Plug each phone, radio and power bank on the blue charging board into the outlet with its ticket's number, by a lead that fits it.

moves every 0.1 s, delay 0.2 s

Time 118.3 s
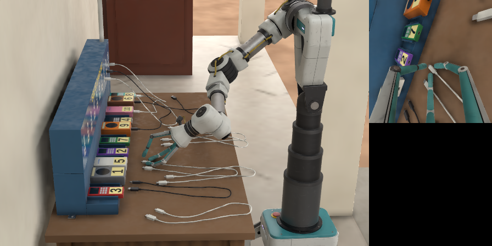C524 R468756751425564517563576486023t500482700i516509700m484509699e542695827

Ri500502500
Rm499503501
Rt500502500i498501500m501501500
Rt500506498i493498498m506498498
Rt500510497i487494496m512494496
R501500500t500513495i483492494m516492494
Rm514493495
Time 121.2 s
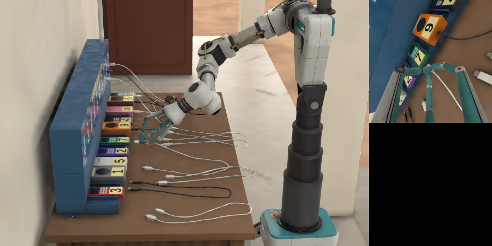C524 R461747773424565498565576502002t500497695i510502698m490502698e532689863

R500499500t500506498i476493490m523493490
R497499500t500507497i475492489m525492489
R493499499
R491499499
R492499499m525493489
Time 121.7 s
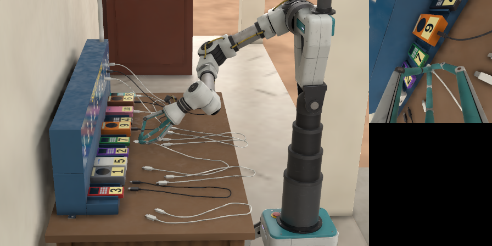C524 R460747773424565498565576502002t500498695i510502698m490502698e532689863

R494499499i474492489
R495499499
R495499499m526493489
R494498499t500506498
R494498499
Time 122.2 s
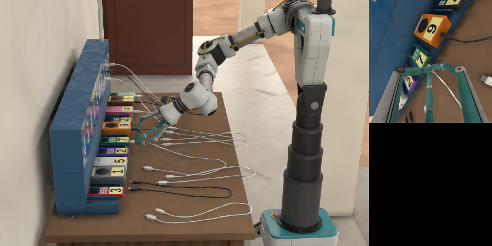C524 R457747773424565498565576502002t500498695i510502698m490502698e532689863

R493498499
R492499499i475492489m525492489
R491499500t500504499
R492499500i475491489m526491489
Rm526491488
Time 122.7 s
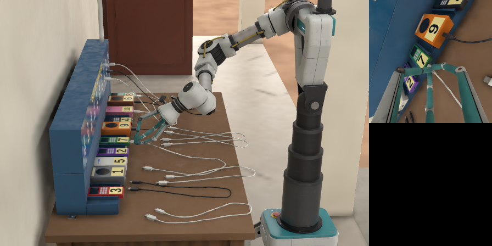C524 R455747773424565498565576502001t500500694i509504698m490503698e532688862

R498500500t500503499m526491489
R500501500m525491489
Ri474491489m526491489
Ri473490488
R499500500
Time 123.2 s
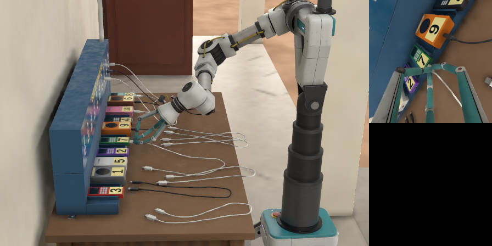C524 R455747773424565498565576502001t500499695i510503698m490503698e532688862

Ri472491488
hold
R501499499
hold
Rm527492488
Rm527493488
R501499499i472492488
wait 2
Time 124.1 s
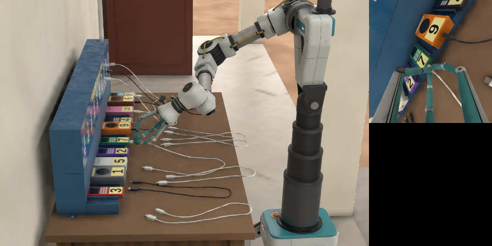C524 R455747773424565498565576502001t500499695i510503698m490503698e532688862

hold
Rt500503499i475491489m525491489
Rt500502499i487496495m513497495
Rt500500499i500501500m500501500
Rt500499500i501501500m499501500
Rt500498500i501501500m499501500
Rt500498501i501501500m499501500
Rt500497501i502502500m498502500
Rt500497500i503502500m497502500
Rt500494501i502502500m498502500
Rt500491503i501502501m499502501
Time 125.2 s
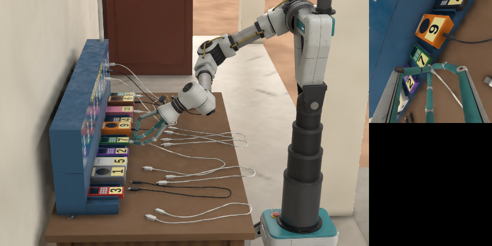C524 R455747773424565498565576502009t500495696i513505698m487505698e532688862

Rt500491503i501502501m499502501
R502493500t500494502i501502501m499502501
R504483501t500497501
R509471505t500498501
R516462511500500501500
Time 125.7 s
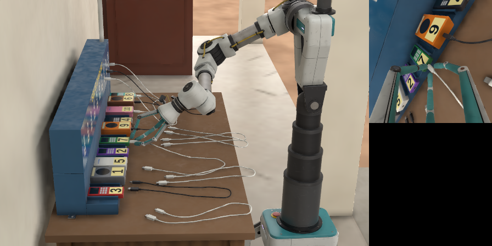C524 R455746773424565498565576502021t500484699i515508699m485508699e532688862

R522456517500500502500
R527452523500500503500
R529453526
R529456526501500502500
R525461522501500502500
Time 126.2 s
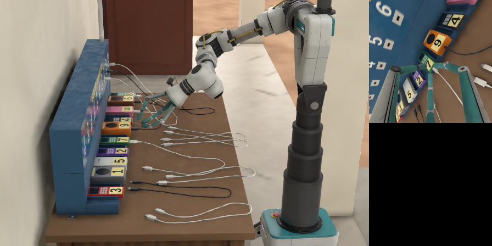C524 R464728780422563497563578501023t500482700i516509700m484509699e530683870

R520468518
R514478512500501501500
hold
hold
hold
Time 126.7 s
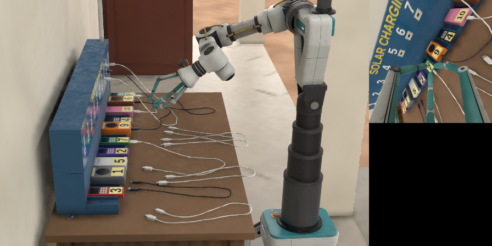C524 R473714789421561497561579502023t500482700i516509700m484509699e530679880

hold
hold
hold
R501499498
hold
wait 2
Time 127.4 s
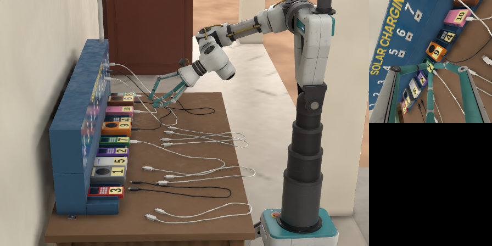C524 R473714789421561498561579501023t500482700i516509700m484509699e530679880

hold
B500504500
B500511500
B501519500
B501527500
B502534500
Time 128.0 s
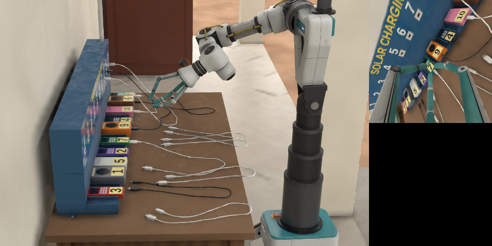C524 R473713787421561497561579501023t500482700i516509700m484509699e530679878

R502499496501500501500 B502540500
B502546500
B502551500
B502556500
B502560500
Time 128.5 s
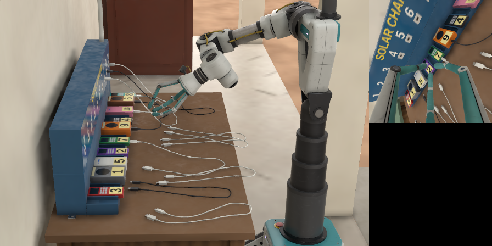C524 R474713765420560498560580502023t500482700i516509700m484509699e530679857

B503564501
B503568501
B503571500
B503572500
B503572500
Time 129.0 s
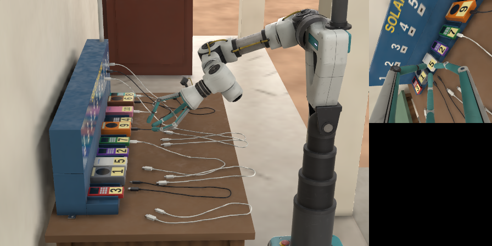C524 R475714730420560498560580502023t500482700i516509700m484509699e531679825

B503572500
B503572500
B503571501
B503568501
B503565500
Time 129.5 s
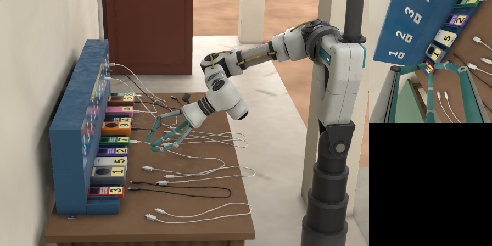C524 R476713691420560498560580502023t500482700i516509700m484509699e533679786

B502561500
B502556500
B502551500
B502546500
B502540500
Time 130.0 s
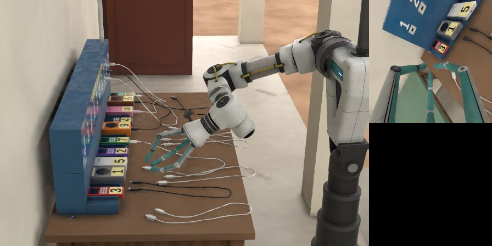C524 R477713658420560498560580502023t500482700i516509700m484509699e534679753

B501533500
B501526500
B501519500
B501511500
hold
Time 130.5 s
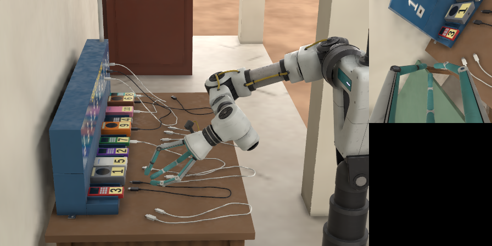C524 R478713639420560498560580502023t500482700i516509700m484509699e535679733

hold
hold
hold
hold
hold
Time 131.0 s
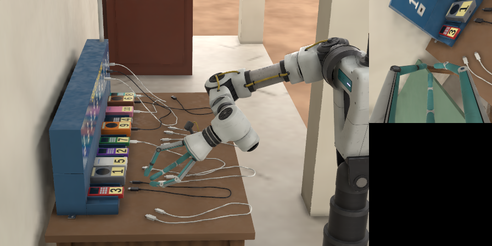C524 R478713638420560498560580502023t500482700i516509700m484509699e535679730

R502501498
R503510499
R504521500500501500500
R504529500500506500500
R505532499500512500500t500497500i502502500m498502500
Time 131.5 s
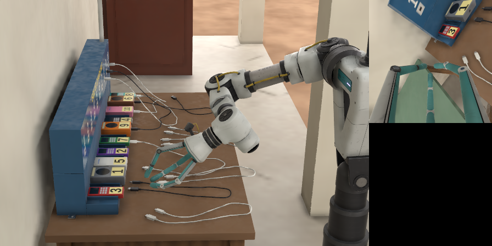C524 R478716638420560498560580502023t500482700i516509700m484509699e535679730

R505531498500517500500
R505531498501520500500
R504529499501522501500
R505528501500522501500
R506525505500522501500
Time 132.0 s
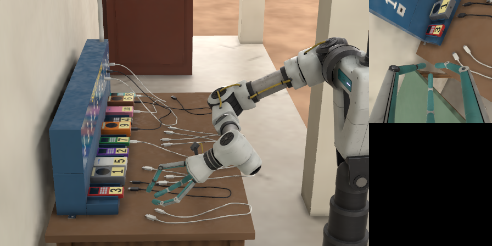C524 R480730639422561515560579489028t500479700i517510700m482510699e537688721

R508523509500522500500e507513473
R508523509500522500500e492486474
R507525508500522500500e485471473
R504523506501518500500e488476476
R504522505500514500500e498493481
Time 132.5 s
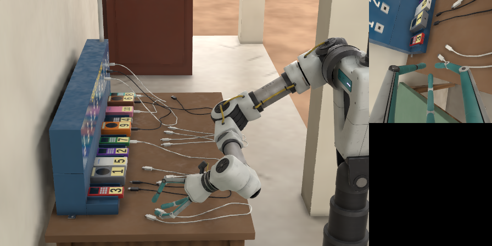C524 R483742644431560540552580470028t500479700i518510700m482510699e540694706

R503514502500508499500
R502506501
hold
hold
R501499499
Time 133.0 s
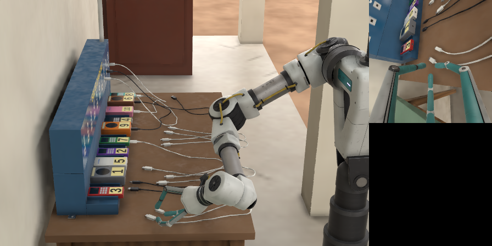C524 R484749646439560551546580462028t500479700i517510700m482510699e537689699

R500499500
R497501505500497500500
R493502511500495500500
R488504518500492500500
R486506522500492501500
R487511520500493501500
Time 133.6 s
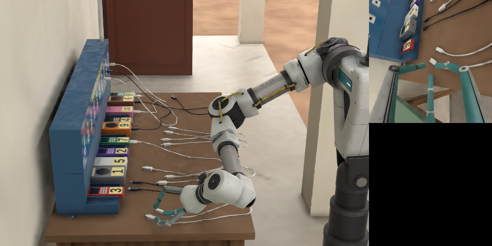C524 R482750649437560549548580464028t500479700i517510700m482510699e537689701

R490514515
R494514507
R498511502
R501507499
R501504499
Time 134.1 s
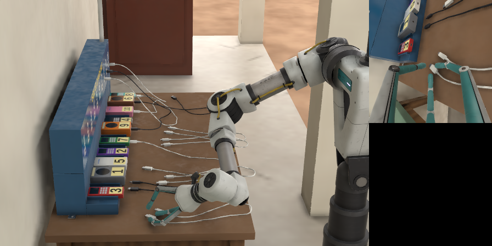C524 R477755656433560544550580467028t500479700i517510700m482510699e536688711

hold
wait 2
Rm499502501
R501501500t500503500i498501501m501501501
Rt500503499i497500499m502500500
Rt500507498i491496498m509496498
